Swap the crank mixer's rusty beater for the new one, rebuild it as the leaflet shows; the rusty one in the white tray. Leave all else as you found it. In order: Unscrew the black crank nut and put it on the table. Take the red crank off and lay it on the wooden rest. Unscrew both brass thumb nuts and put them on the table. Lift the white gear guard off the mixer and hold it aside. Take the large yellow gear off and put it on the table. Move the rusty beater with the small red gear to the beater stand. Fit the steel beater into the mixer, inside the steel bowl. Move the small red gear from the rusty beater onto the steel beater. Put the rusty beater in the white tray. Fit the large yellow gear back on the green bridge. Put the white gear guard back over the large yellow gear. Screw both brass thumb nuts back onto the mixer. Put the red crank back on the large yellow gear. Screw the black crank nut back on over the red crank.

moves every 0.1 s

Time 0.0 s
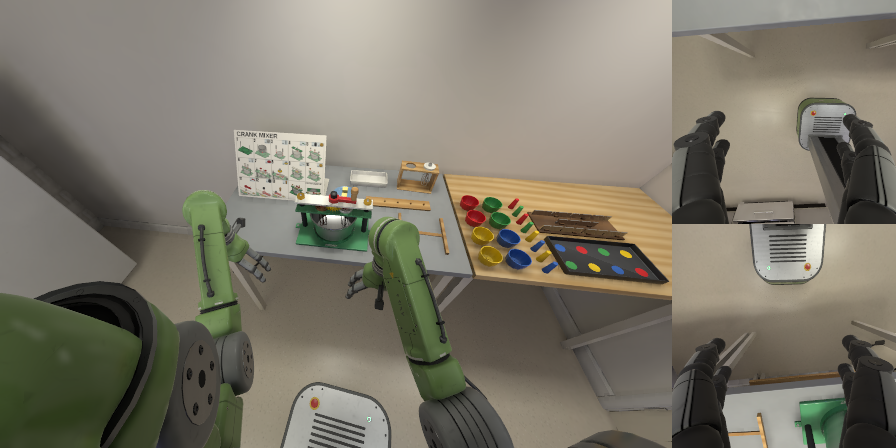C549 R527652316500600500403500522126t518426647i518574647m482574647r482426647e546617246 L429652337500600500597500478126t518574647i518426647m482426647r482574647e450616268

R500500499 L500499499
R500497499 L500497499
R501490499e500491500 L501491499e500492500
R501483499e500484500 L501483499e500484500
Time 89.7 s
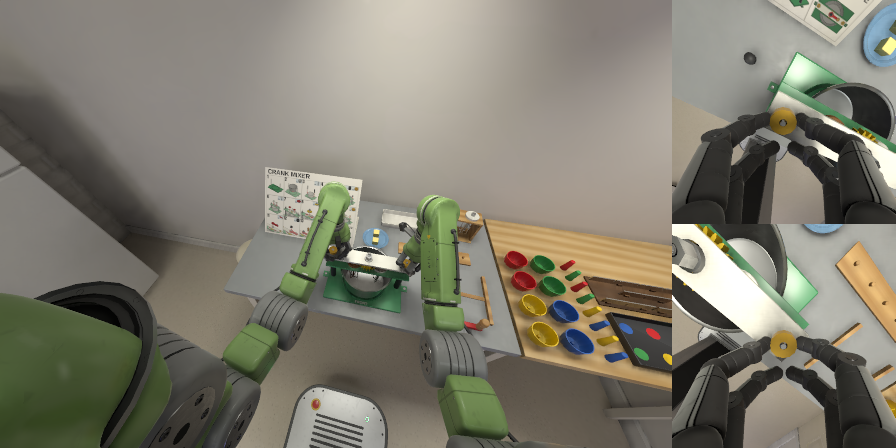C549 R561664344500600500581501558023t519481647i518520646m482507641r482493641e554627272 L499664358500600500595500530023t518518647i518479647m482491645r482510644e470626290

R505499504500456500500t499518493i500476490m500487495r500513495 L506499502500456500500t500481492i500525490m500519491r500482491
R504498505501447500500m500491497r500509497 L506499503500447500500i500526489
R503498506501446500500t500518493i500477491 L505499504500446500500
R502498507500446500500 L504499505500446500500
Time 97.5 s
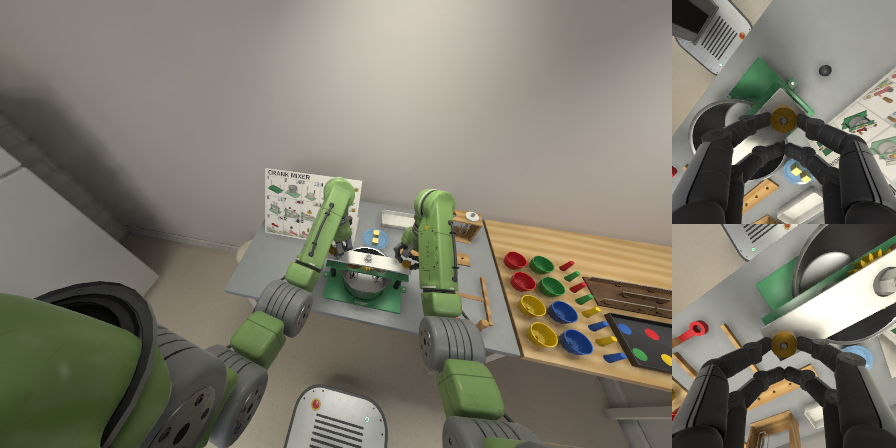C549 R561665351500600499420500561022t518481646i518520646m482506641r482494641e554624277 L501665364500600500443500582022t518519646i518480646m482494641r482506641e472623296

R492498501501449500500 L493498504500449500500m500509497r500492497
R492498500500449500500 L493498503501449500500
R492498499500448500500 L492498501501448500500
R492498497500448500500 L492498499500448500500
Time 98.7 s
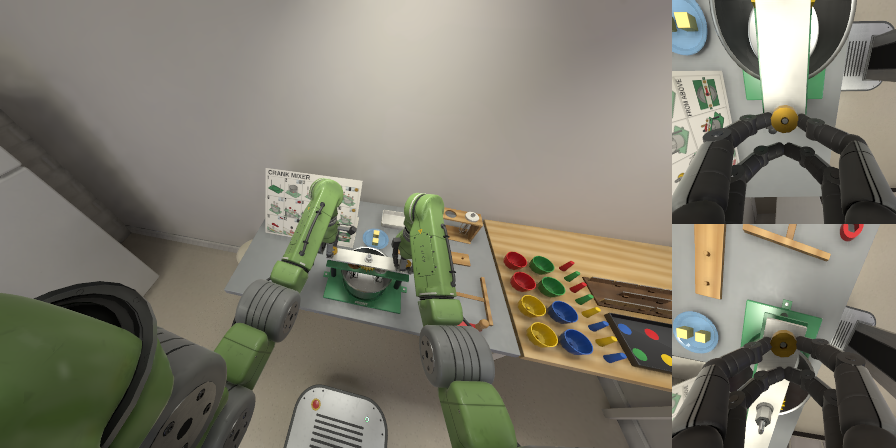C549 R554664347500600501515500401022t518481647i518519646m482506642r482494642e551616271 L493665362500600500484500401022t518519646i518481646m482495642r482506642e467612290

R504500491499448500500e501496499 L502499492500448499500e499495495
R505500492500448500500e501501499 L503499492500448500500e500497495
R506500493500448500500e501503498 L505499493500448500500e501499496
R507499494500448500500e501503499 L507499494500448500500e501502497
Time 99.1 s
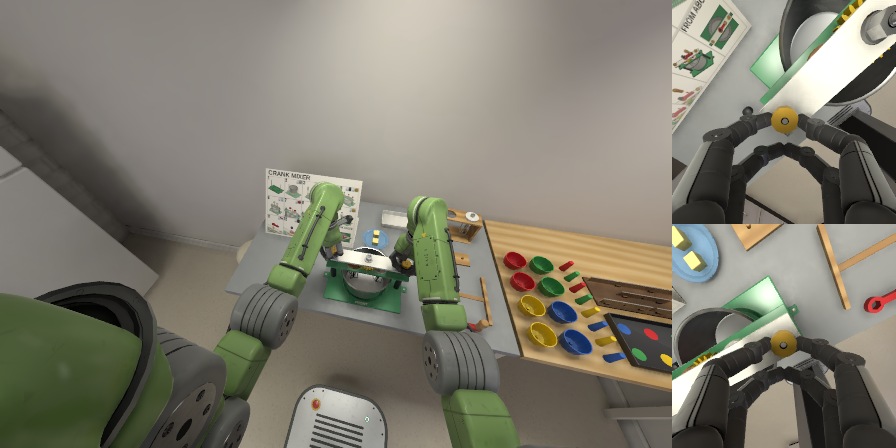C549 R556665345500600500581500441022t518481647i518519646m482506642r482494642e552616269 L494665359500600500559500419022t518519646i518481646m482495642r482506642e467611288

R508499496500448500500e501503499 L507499495500448500500e502502498
R508499497500451500500 L507498496500451500500e502502500
R505499498500470500500 L505498498500470500500t501483493i499522491r500491496
R502499499500490500500 L502498500501489500500
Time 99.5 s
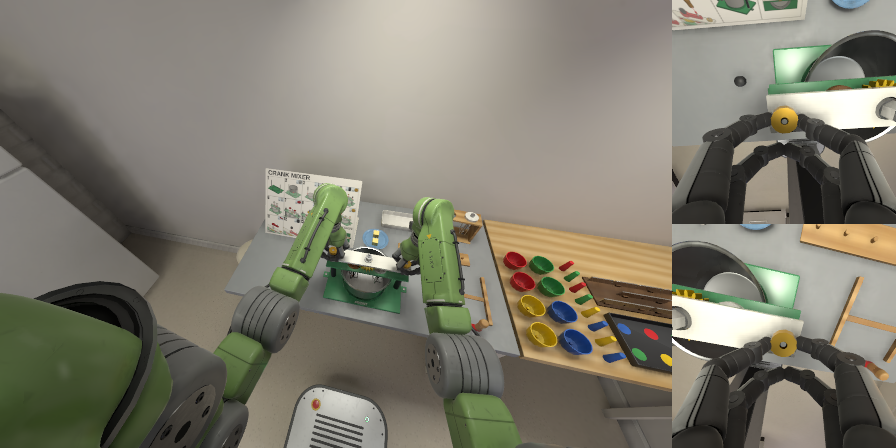C549 R559664343500600500600500503022t519481647i518519646m482506642r482494642e553616268 L496665357500600499596500472022t518519646i518481646m482495642r482506642e467612287

R500498499 L501497500
R500497499 L501496500
hold
Li499523491
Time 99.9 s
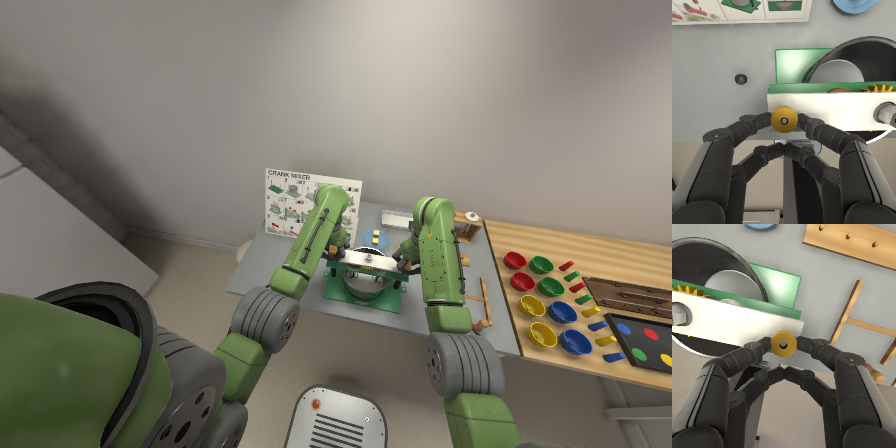C549 R559664344500600500600500504022t519481647i518519646m482506642r482494642e553616268 L496665357500600500597500474022t518519646i518481646m482495642r482506642e467612286

Li499523491
Li499523491
R500498499t500520491i500473488m500487494r500513494 L500496501t501480492i499527488m500512494r500488494
R500490499t500523489i500469485m500483491r500517491 L500489501t501477490i499531485m500516491r500484491
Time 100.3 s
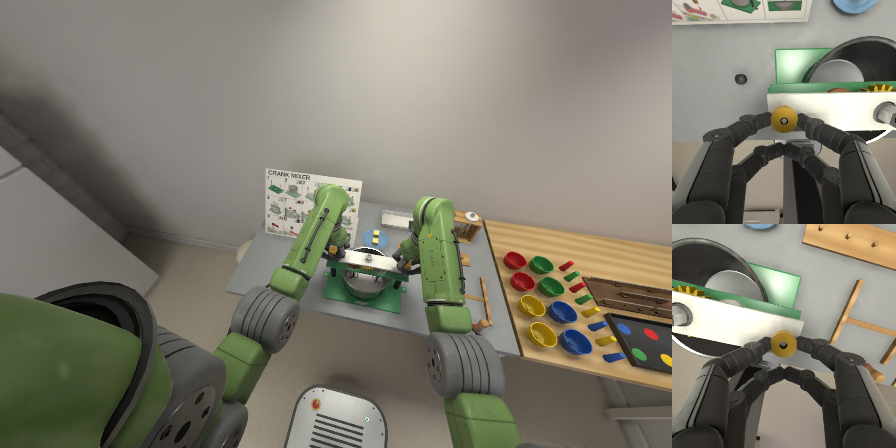C549 R559664344500600500600500504022t519481647i518519646m482506642r482494642e553616268 L496664357500600500597500474022t518519646i518481646m482495642r482506642e467611286

R500482499t500524489i500468485 L500481500500502500500i499532484r500483491
R502479502500504500500 L496479499500505500500i499532484e499494502
R506481508500509500500i500468484 L489485497500510500500i499532484m500516491e497501500
R515491519500519500500 L477497494500521500500
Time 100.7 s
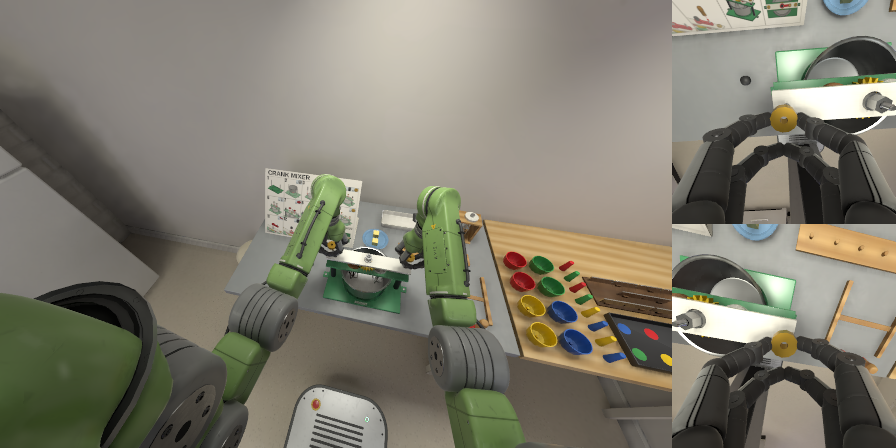C549 R560656345500600500600500497021t519482646i518519646m482505642r482495642e553611270 L494657357500600500594500467021t519518646i518481646m482495642r482505641e466609286

R523504529500529500500 L466511491500532500500
R528518529500538500500 L463524491500541500500
R530530523501544500500 L467533492500547500500
R527540509501548499500 L473538493500550500500
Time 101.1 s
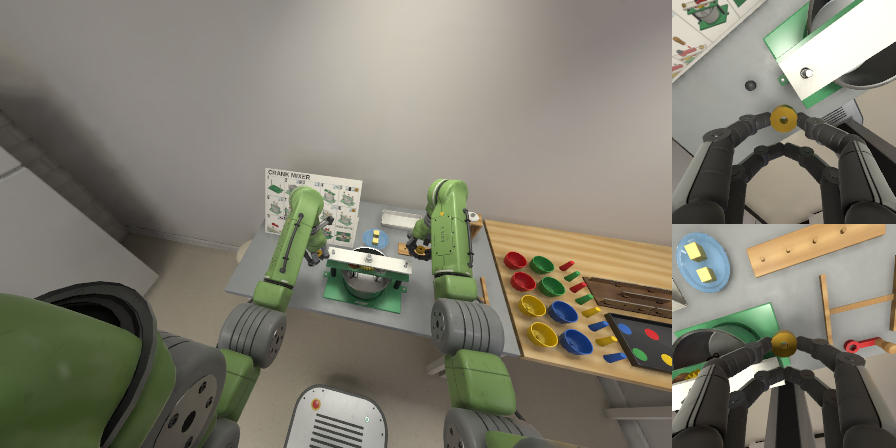C549 R572663357500600499584500446021t519482646i518519646m482505642r482495642e559614282 L480666354501600500560500420021t519518646i518481646m482495642r482505641e461619280

R523545494501550499500 L478540493500550501500
R518549484502550499500e504518493 L483543494500550501500e495532494
R513551479501549500500 L487545495500550500500
R508553480501548500500 L491549496500549500500
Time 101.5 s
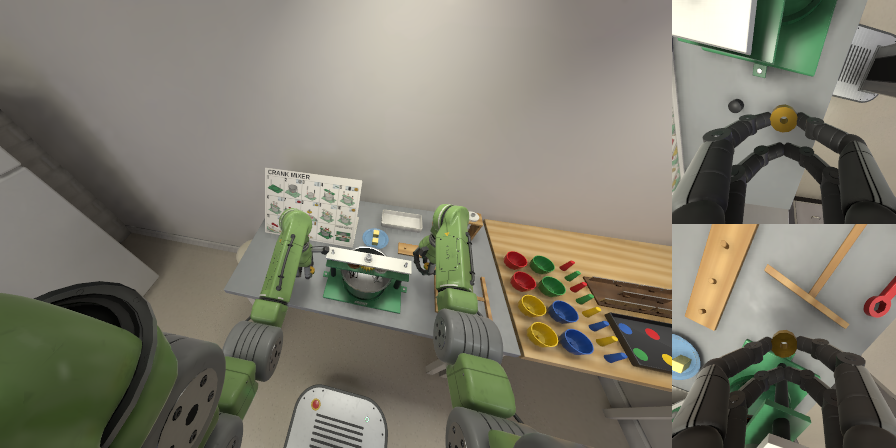C549 R579684352500600499525499403021t519482646i518519646m482505642r482495642e561623278 L471685352500600499488499401021t519518646i518481646m482495642r482505641e458632277

R505554485501543499500 L494551498501545500500
R503547491501529499500 L497544499501531500500
R501536496501516499500 L499534500501517500500
R500521499 L500521500501507500500
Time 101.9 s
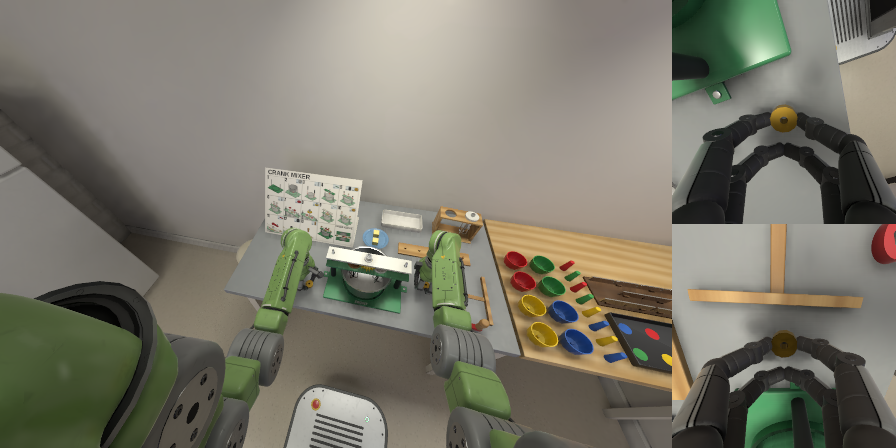C549 R581704348500600500479500402021t519482646i518519646m482505642r482495642e561632274 L470705352500600499443499418021t519518646i518481646m482495642r482505641e457639276

R499510498500501500500 L500511498
R499503498 L500503498
hold
hold
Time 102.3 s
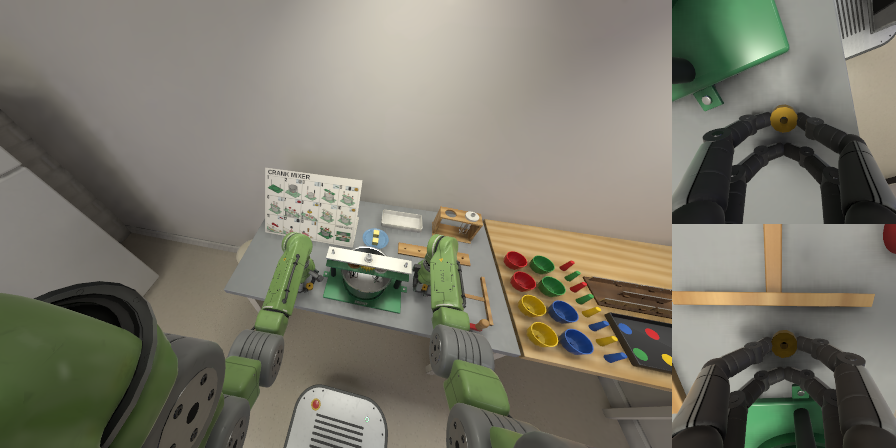C549 R581707348500600500478500403021t519482646i518519646m482505642r482495642e561632275 L470708352500600500442500418021t519518646i518481646m482495642r482505641e457640276

hold
hold
hold
R500499500
hold
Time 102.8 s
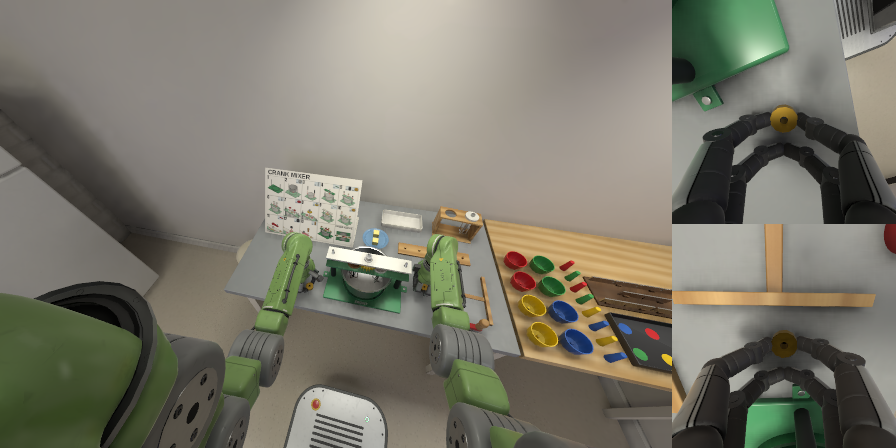C549 R581707349500600500478500402021t519482646i518519646m482505642r482495642e561632275 L470708352500600500442500418021t519518646i518481646m482495642r482505641e457640276

hold
hold
Rt500512496i500482494m500491496r500509496 Lt499488496i501517494m500509496r500491496
Rt500501500i500499500m500499500r500501500 Lt500499500i500501500m500501500r500499500
Rt500499500i500501500m500501500r500499500 Lt500501500i500499500m500499500r500501500
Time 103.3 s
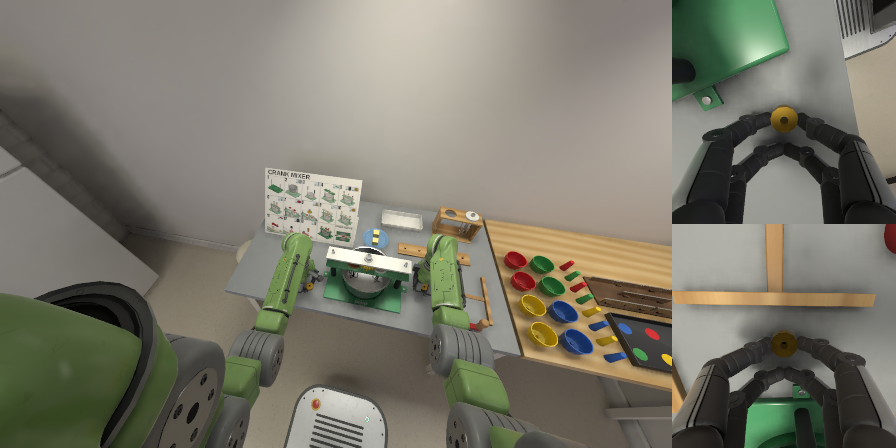C549 R581707349500600500478500402024t519481647i518521647m482506642r482494642e561632275 L470707352500600500442500418024t519520647i518480647m482494643r482507642e457640276

R500500499t500499500i500501500m500501500r500499500 L500500499t500501500i500499500m500499500r500501500
Rt500498499i500501499m500502499r500498499 Lt500502499i500498499m500498499r500502499
Rt500498500i500502500m500502500r500498500 Lt500502500i500497500m500498500r500502500
Rt500492499i500508499m500513502r500487502 Lt500508500i500492500m500486502r500513502
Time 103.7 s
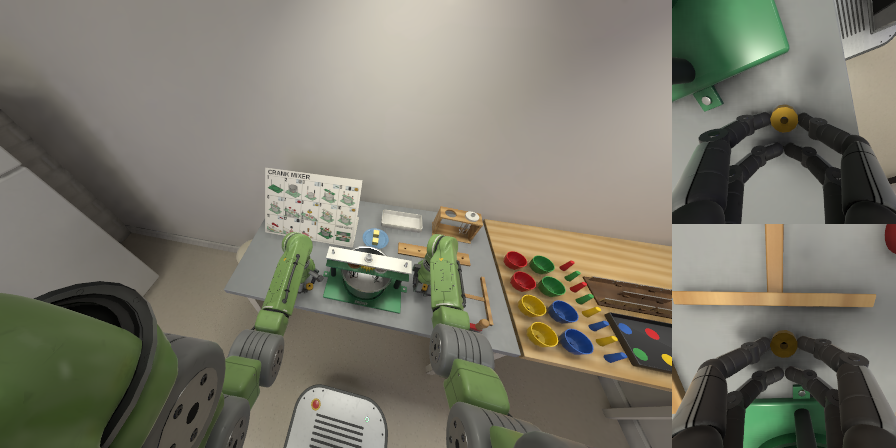C549 R581707349500600500478500402028t519478646i518522646m482509642r482491642e561632275 L470708352500600500442500418028t519522646i518478646m482492642r482509642e457640276

Rt500493500i500509500m500515504r500485504 Lt500509500i500491501m500484504r500515504
Rt500496500m500515503r500485503 Lt500509500i500491501m500485504r500514504
Ri500501500m500509502r500491502 Lt500504500i500493500m500491502r500509502
Ri500498500m500505501r500495501 Lt500498500m500495501r500505501
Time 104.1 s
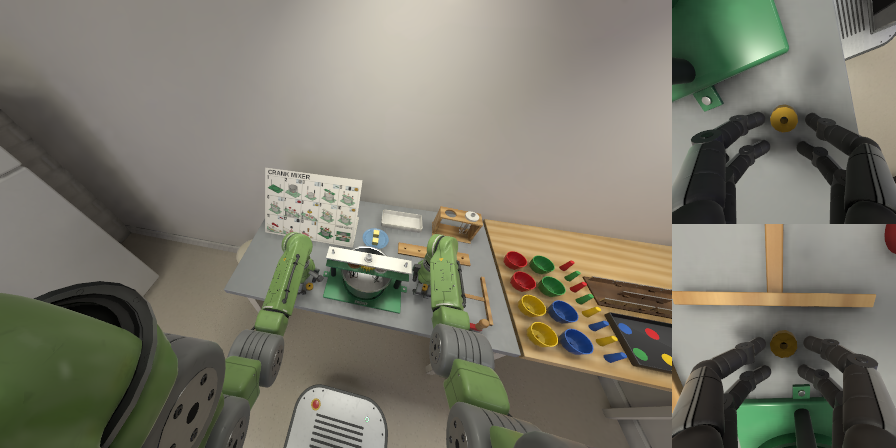C549 R581707349500600500478500402041t519473646i518530646m482524646r482476646e561632275 L470708352500600500442500418045t519531646i518470646m482475646r482524646e457640276

Rm500503501r500497501 Li500496500
Lt500497500
Li500500501m500497500r500502500
L500500499500501500500i500502500
Rr500498500
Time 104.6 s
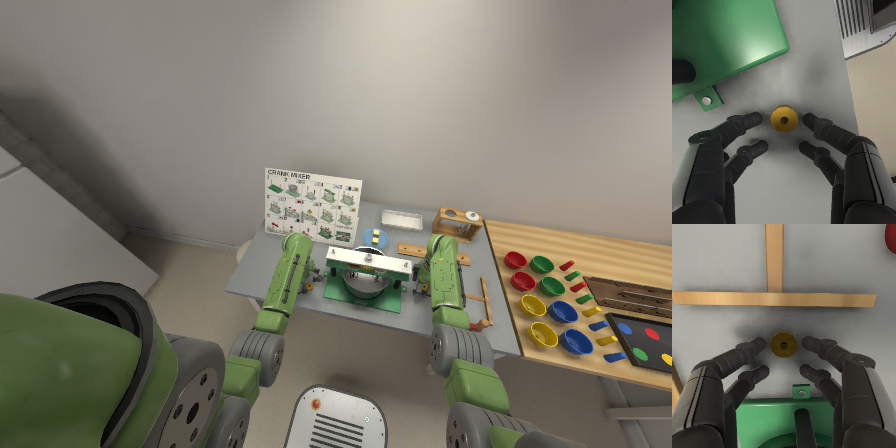C549 R581707349500600500478500402039t519473646i518528646m482526646r482474646e561632275 L470708352500600500442500419043t519528646i518468647m482473646r482527646e457640276

Li500503500
L499494498t500507500i500495500m500493500r500507500
L500484498500502500500t500512500i500488500m500488500r500514500
Rm500501500 L502473492500508500500i500490500r500512500
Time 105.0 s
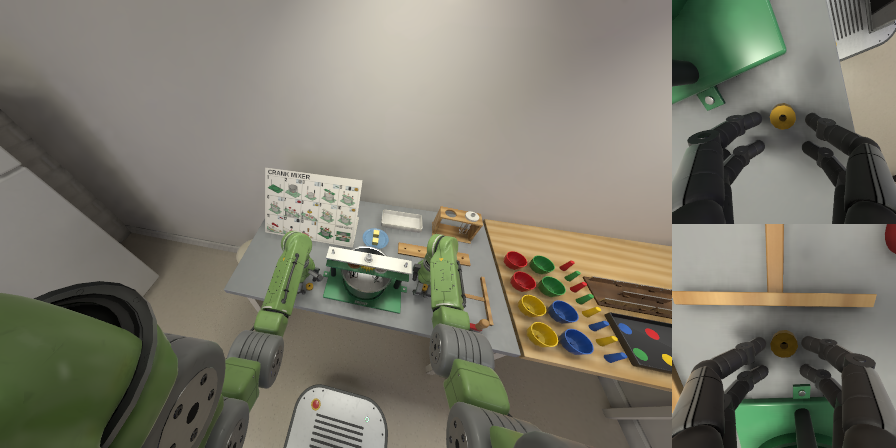C549 R581707349500600500478500402039t519473646i518528646m482526646r482473646e561632275 L470704351500600500441500420053t519533647i518465647m482467646r482533646e457639275

L504465479500517500500i500495500
L507462466500525500500
L510462457500531500500
Rr500500501 L513464453499536500500
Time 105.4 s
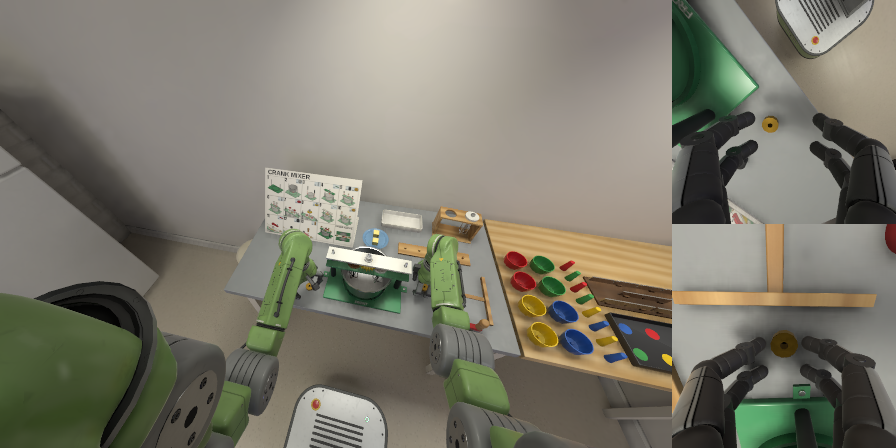C549 R581707349500600500478500402039t519473646i518528646m482527646r482473646e561632275 L472691341500600501420501440064t519539646i518460646m482461646r482540646e456637263

L516464453499539501500
L520464456499541501500
Rr500501500 L524464460498542500500
L529464470498542500500
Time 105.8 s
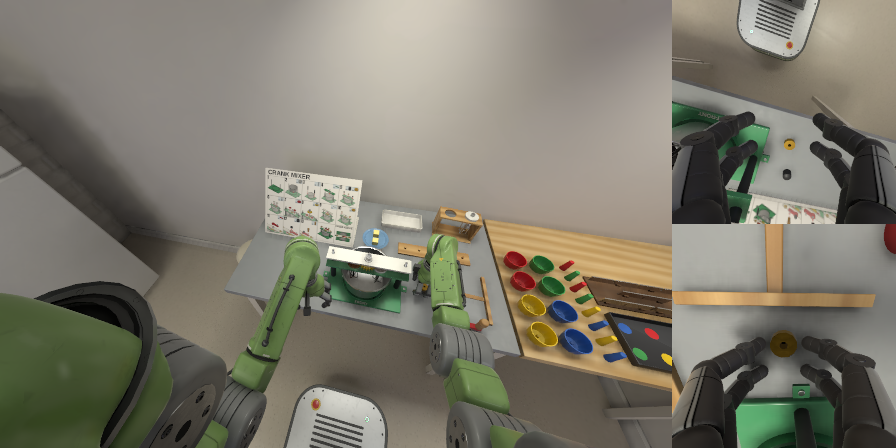C549 R581707349500600500478500402039t519473646i518528646m482527646r482473647e562632276 L481673320500600501400500503064t519539646i518460646m482461646r482540646e452631251

Re500501501 L533465483499540500500e501475505
L537469497499539500500
L540472512499539500500
L541476525499540500500
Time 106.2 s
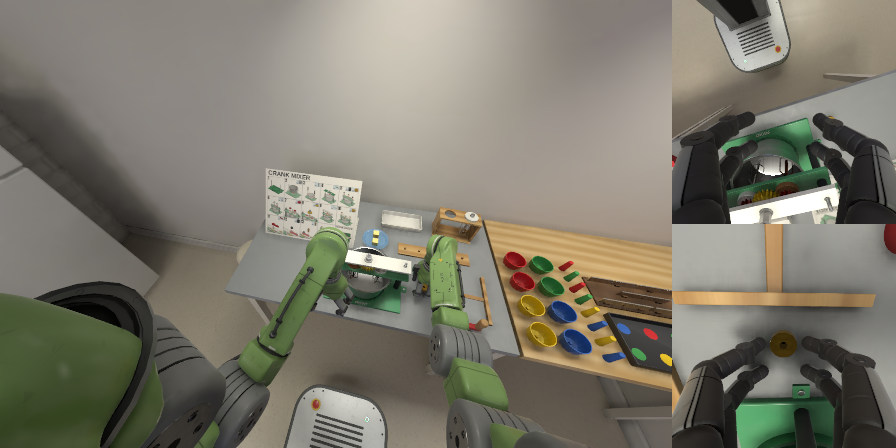C549 R581708349500600500478500402039t519473646i518528646m482527646r482473647e562633276 L497660318499600501419499559064t519539646i518460646m482461646r482540646e457623258

L541480535499542499500
L539486542500542499500
L537491545501540499500
L534496547501538499500e533492546
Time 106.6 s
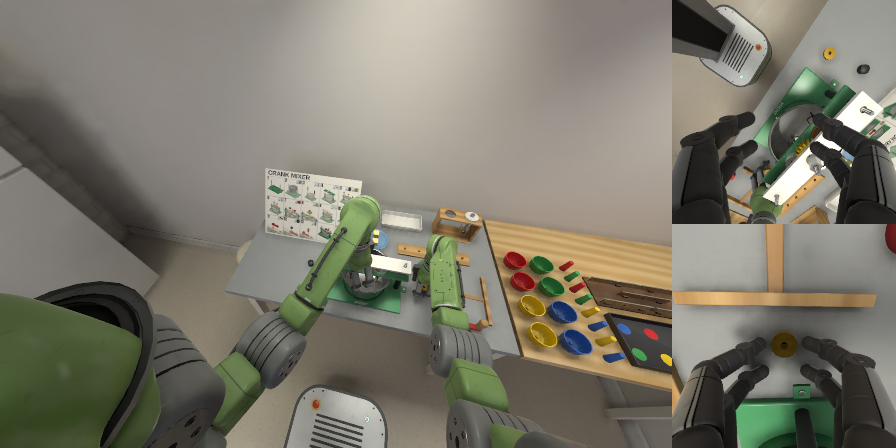C549 R581708349500600500478500402039t519473646i518528646m482527646r482474647e561633275 L514654335499600499470500595064t519539646i518460646m482461646r482540646e472618278

Rr500499500 L532503547501535499500e530490542
Re500499502 L526511541501529499500e524495534
L519518530502522499500e516501523
L511519518502514498500
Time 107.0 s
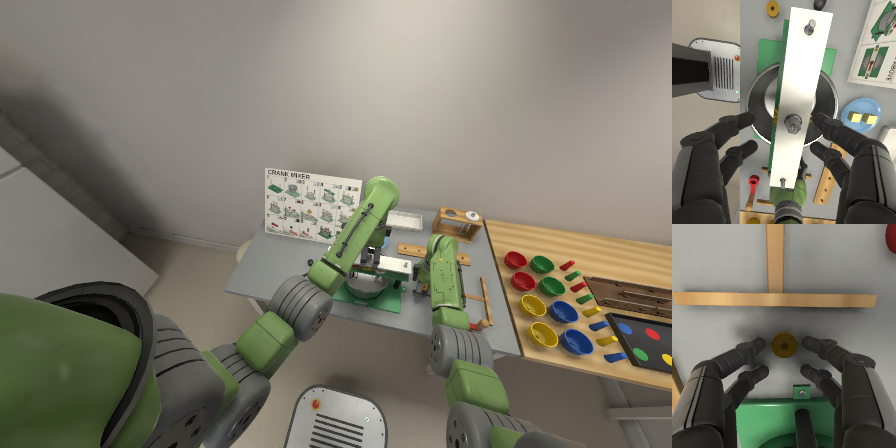C549 R581707349500600500478500402039t519473646i518528646m482527646r482474646e561633274 L526657352499600499515501599064t519539646i518460646m482461646r482540646e483613293

L503515507502508498500
Rr500498500 L499508502502504499500
L498504499
Rr500499501 L499501499
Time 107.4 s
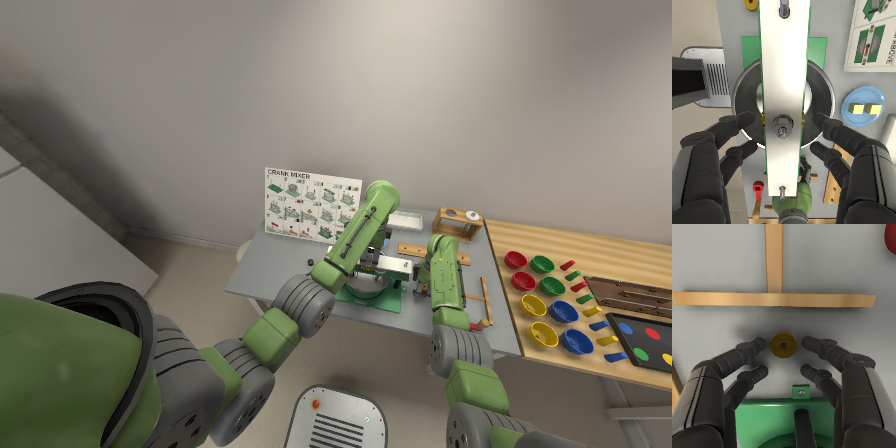C549 R581707348500600500478500402039t519473646i518528646m482527646r482473646e561633275 L528661355500600500523500597064t519539646i518460646m482461646r482540646e483616294

hold
hold
hold
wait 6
L497502498
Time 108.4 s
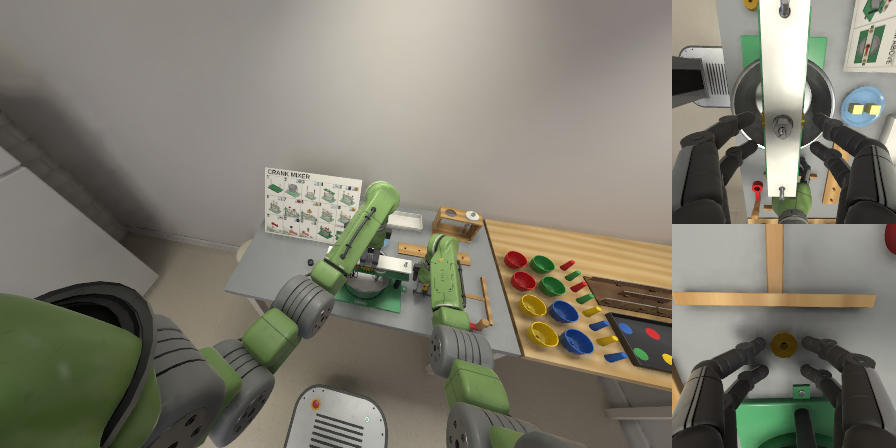C549 R581707349500600500478500402039t519473646i518528646m482527646r482473647e561633275 L528661355500600501523500597064t519539646i518460646m482461646r482540646e483616294

L496505498499500500500
L497510499
L499514499
L499513499
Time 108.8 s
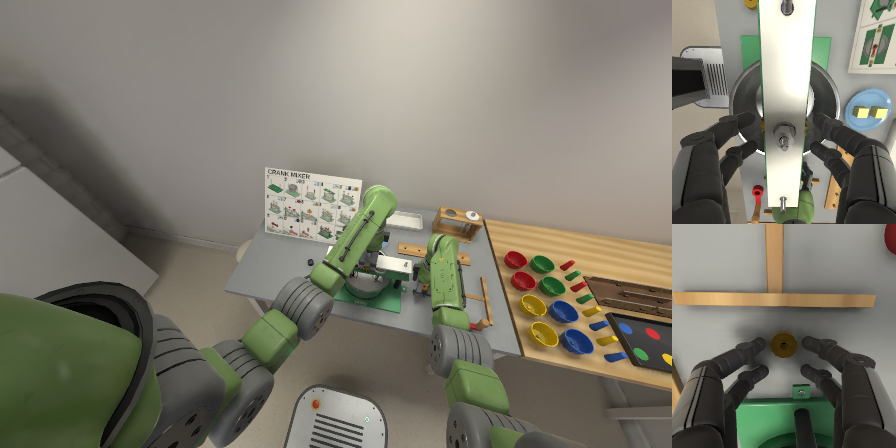C549 R581707349500600500478500402039t519473646i518528646m482527646r482473647e561633275 L527666355500600499523501597064t519539646i518460646m482461646r482540646e483618294

Rr500498500 L500509499
hold
hold
hold
hold
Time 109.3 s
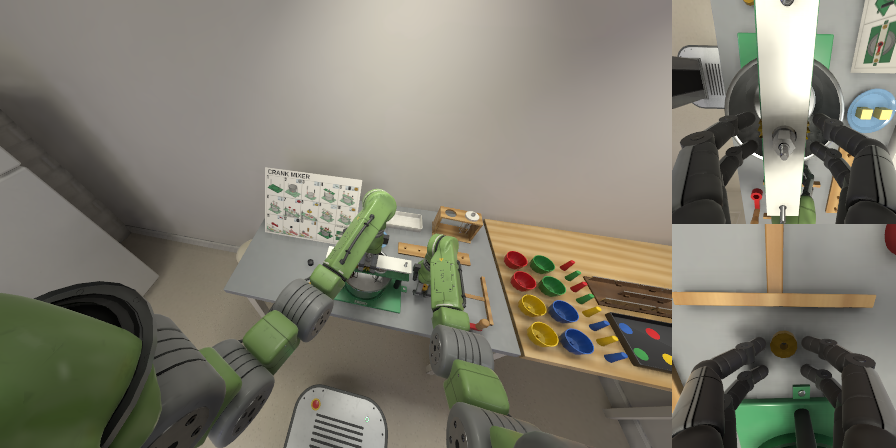C549 R581707349500600500478500402039t519473646i518528646m482527646r482473646e561633275 L527668355500600500523500597064t519539646i518460646m482461646r482540646e482619293

Lt500494500i500506500m500505500r500494500
Lt500489500i500511500m500511500r500489500
Lt500488500i500512500m500512500r500488500
Lt500489500i500512500m500512500r500488500
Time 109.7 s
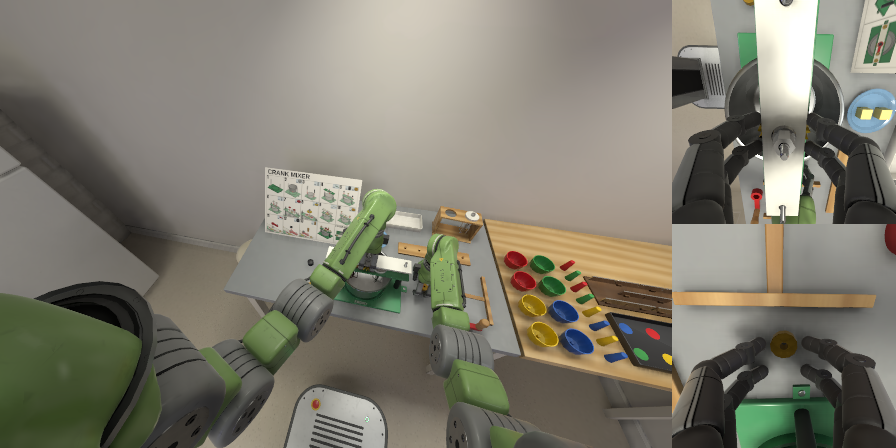C549 R581707349500600500478500402039t519473646i518528646m482527646r482473646e561633275 L527668355500600500523500597047t519531647i518468647m482468647r482531646e482619293

Lt500497499i500505499m500505499r500495499
Lt500488496i500518495m500518495r500483495
Lt500479492i500530489m500530489r500471490
Lt500477492i500532488m500532488r500469488
Lr500469489
Rr500499501
Lr500470489
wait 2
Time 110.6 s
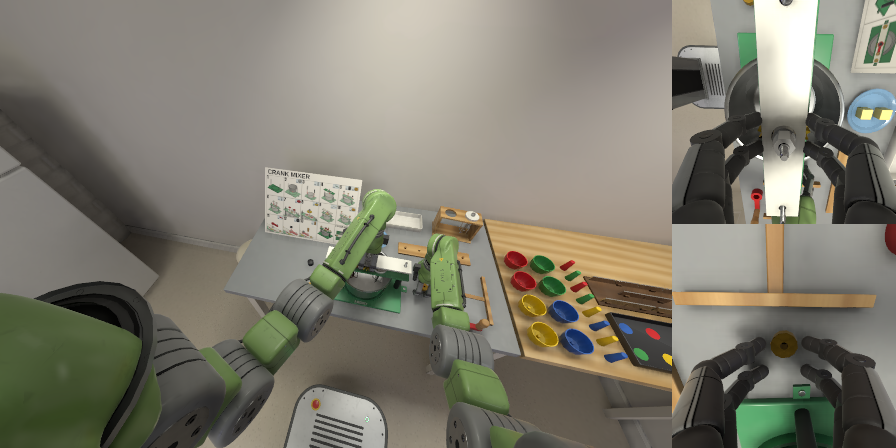C549 R581707349500600500478500402039t519473646i518528646m482527646r482473647e561633275 L527668355500600500523501597044t519529646i518470646m482470646r482530646e482620293

R499500499t500494500i500506500m500506500r500491500 L499490499
Rt500488500i500511500m500512500r500484500 L499481499
Rt500486500i500514500m500514500r500477499 L499476498
Rr500479499 L499475498500499500500
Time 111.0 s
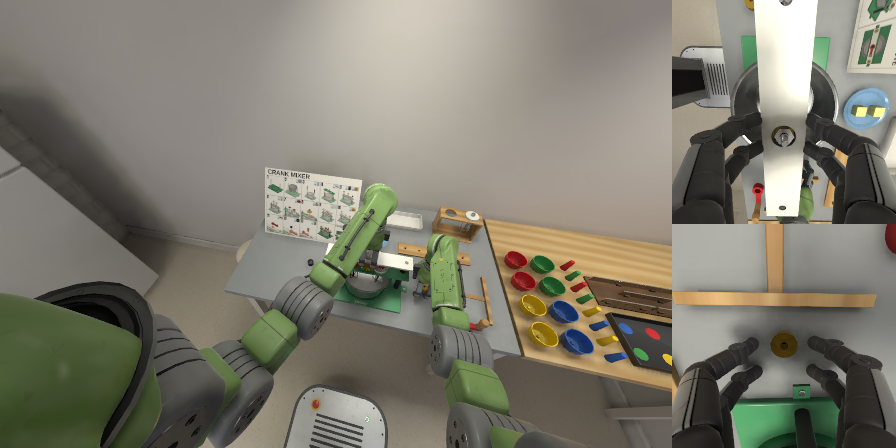C549 R581707349500600500478500402058t519462647i518537646m482537646r482462646e561633275 L527662354500600500523500597044t519529646i518470646m482470646r482530646e483616293

Rm500506500r500484499 L496475500
R499497500r500495500 L491477501
R499487499m500503500r500505500 L478482503
R499474499m500501500r500509501e501498500 L463486505e482490497
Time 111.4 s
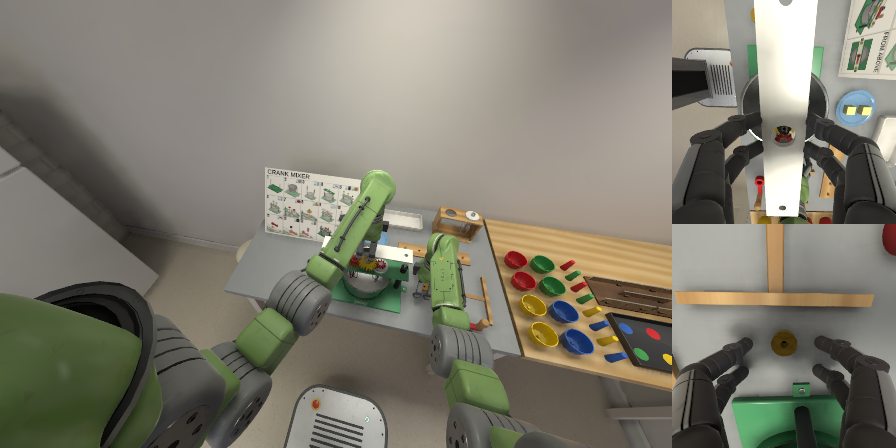C549 R581705348500600500478500402068t519458646i518542646m482542646r482450646e561632274 L522652355500600500522500598044t519529646i518470646m482470646r482530646e480611293

R498459499e499499501 L450491506e476491495
R495447499e500498502 L443496507e474494494
R492442499r500502500e500497504 L441499507e475499495
R489439501 L440501508
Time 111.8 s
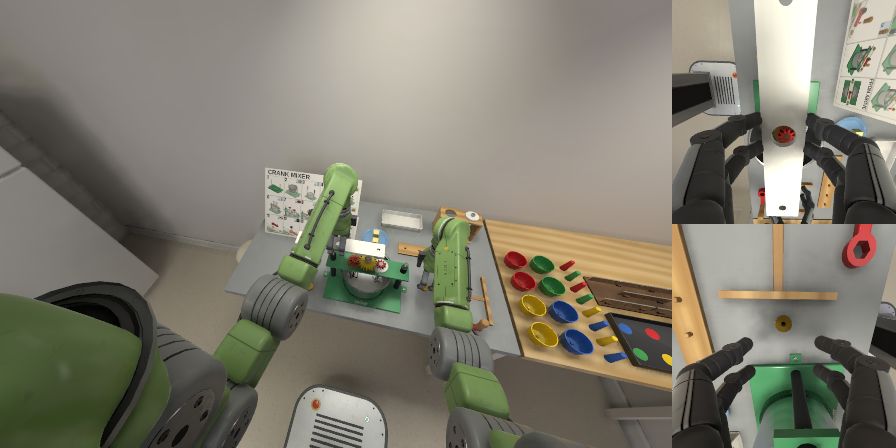C549 R580684349500600501478501402068t519458646i518542646m482543646r482457647e561632274 L499650359500600500522500598044t519529646i518470646m482470646r482530646e470609291

R484441502 L441503509
R477443503 L442503509
R466451503 L443504508
R457460503e492483507 L444504507e482502502
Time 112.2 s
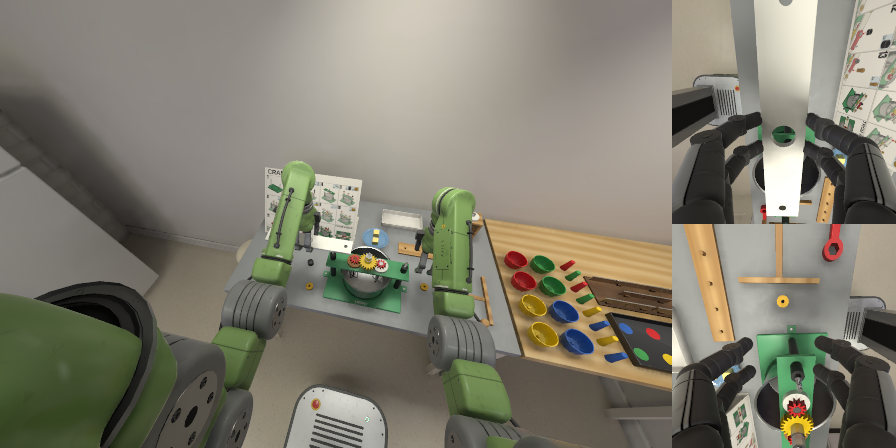C549 R569660350500600500478501403068t519458646i518542646m482543646r482457647e557622277 L474652363500600499522500598044t519529646i518470646m482470646r482530646e460611290

R448476504 L452505505e484501503
R442492506 L463504504
R441507505 L476502503
R445517505 L488501501
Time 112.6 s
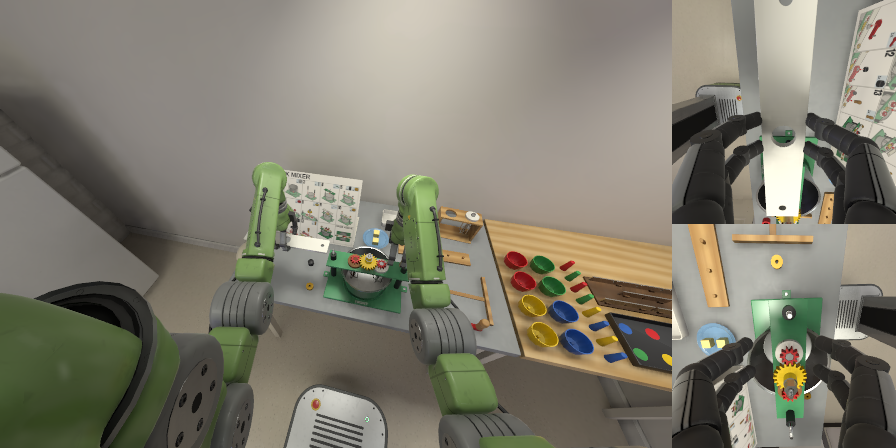C549 R545656353501600500478500403068t519458646i518542646m482543646r482457647e548621281 L457655366500600499522501598044t519529646i518470646m482470646r482530646e455612292

R455520504 L496499500
R465519502
R478514500
R489507499
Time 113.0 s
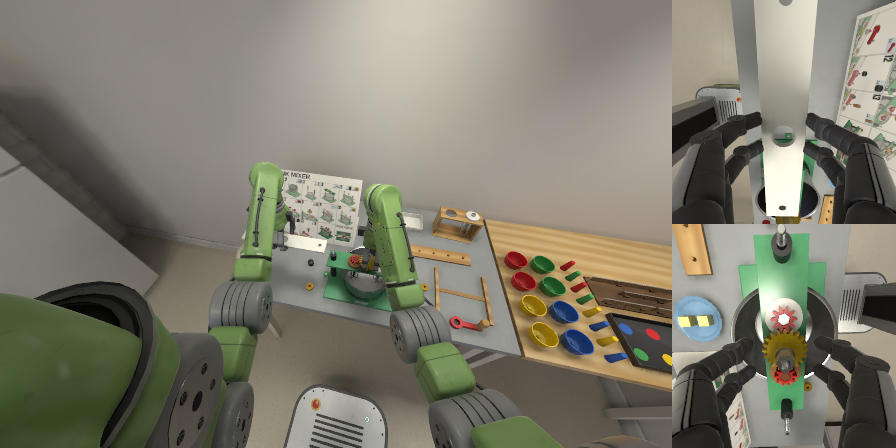C549 R529664354501600499478499402068t519458646i518542646m482543646r482457647e541626282 L456655366500600499522501598044t519529646i518470646m482470646r482530646e455612291

R497502499
Re502481494
hold
hold
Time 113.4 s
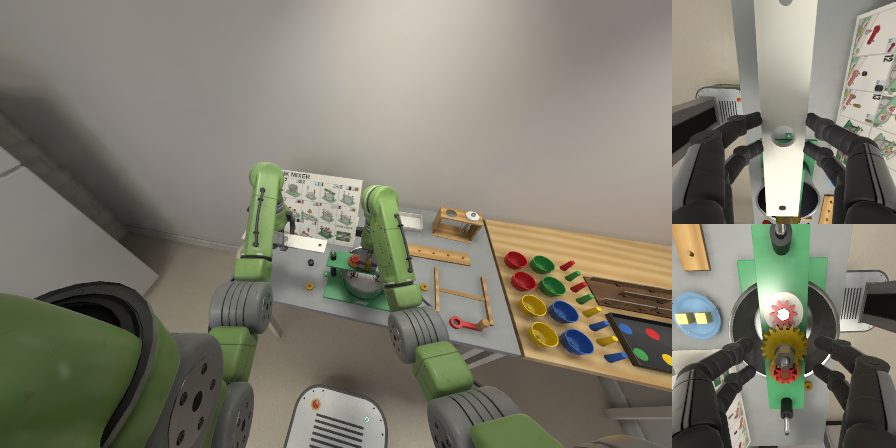C549 R528664355500600500478500402068t519458646i518542646m482543646r482457647e541627283 L456655366500600500522500598044t519529646i518470646m482470646r482530646e455612292

hold
Re501479493
R502499497 L502498498
hold
hold
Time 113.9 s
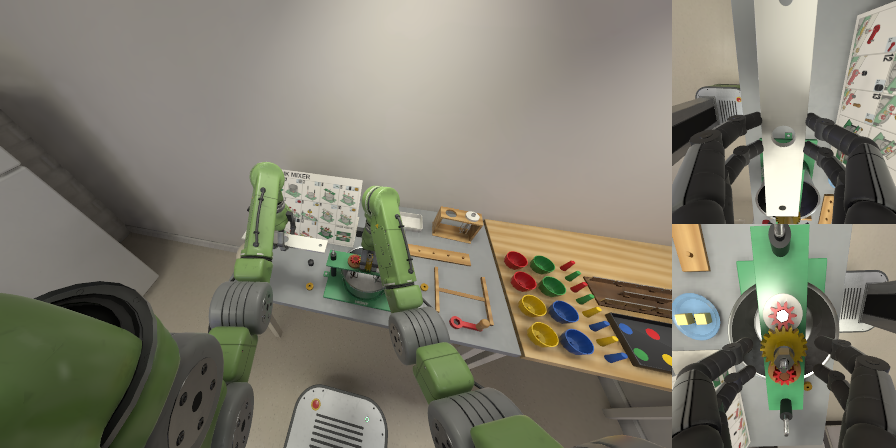C549 R528665354500600500478500402068t519458646i518542646m482543646r482457647e541627282 L456654366500600500522500598044t519529646i518470646m482470646r482530646e455612291

Re502480494
Re502480494
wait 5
R500507498
R500514499501501500500
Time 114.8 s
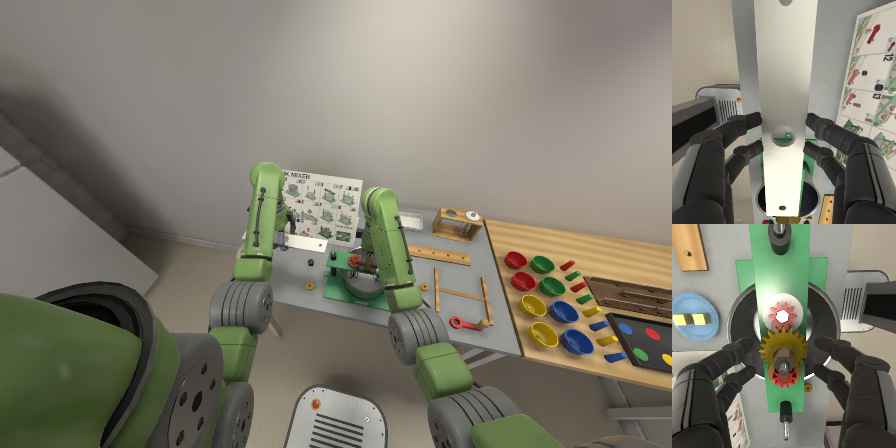C549 R528666355500600500478500402068t519458646i518542646m482543646r482457647e541627282 L456654366500600500522500598044t519529646i518470646m482470646r482530646e455612292

R500515499
R501512498
R501506498
hold
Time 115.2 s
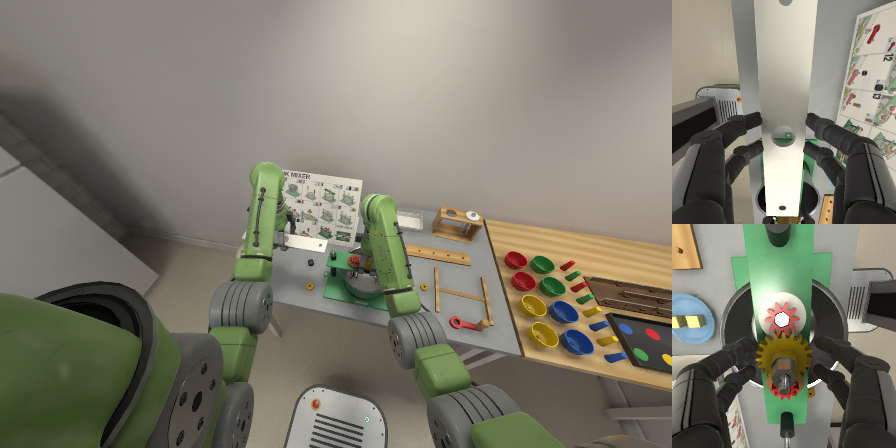C549 R528671355500600500477500403068t519458646i518542646m482543646r482457647e541630281 L456654366500600500522501598044t519529646i518470646m482470646r482530646e455612291

hold
Rt500503500i500497500m500497500r500503500
Rt500508500i500491500m500491500r500508500
Rt500512500i500488500m500488500r500512500
Rt500512500i500488500m500488500r500512500
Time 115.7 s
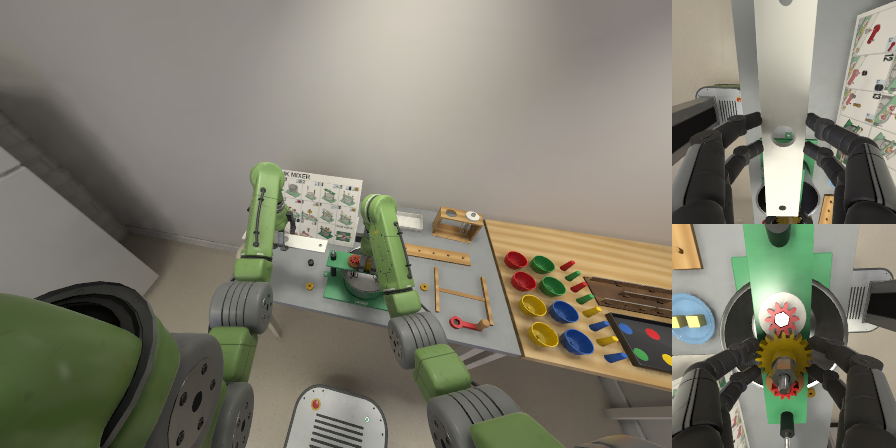C549 R528671355500600500477500403052t519467647i518534646m482534646r482466647e541630281 L456654366500600500522501598044t519529646i518470646m482470646r482530646e455612291

Rt500503500i500497500m500497500r500504500
Rt500506498i500489498m500490498r500509498
Rt500513496i500479494m500480495r500519495
Rt500519495i500472492m500473492r500526492
hold
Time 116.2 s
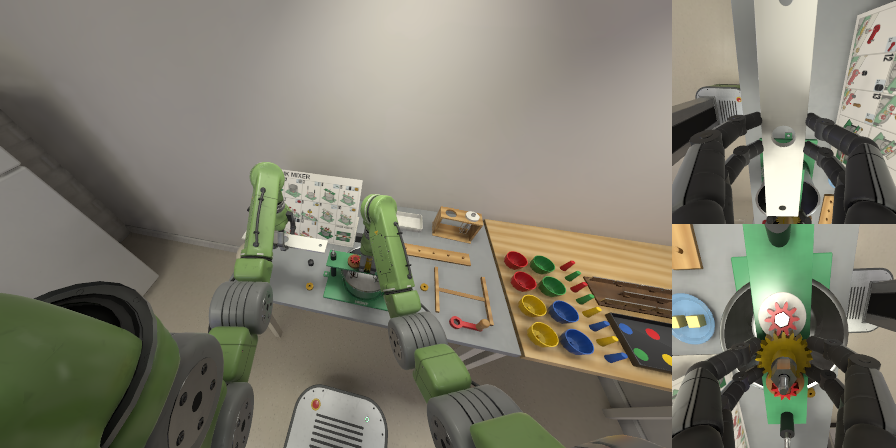C549 R528671354500600500477500403048t518468646i518532646m482532646r482468646e541630281 L456654366500600500522501598044t519529646i518470646m482470646r482530646e455612291

hold
Rm500475493
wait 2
R501491499
R501482499
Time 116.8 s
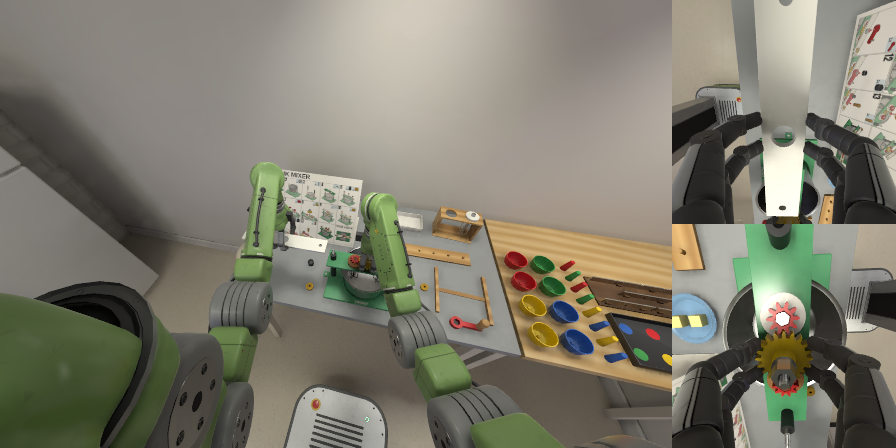C549 R528670355500600500477501403048t518468646i518532646m482532646r482468646e541630281 L456654366500600499522501598044t519529646i518470646m482470646r482530646e455612291

R500478498
R500478498
R501477499
R501476498
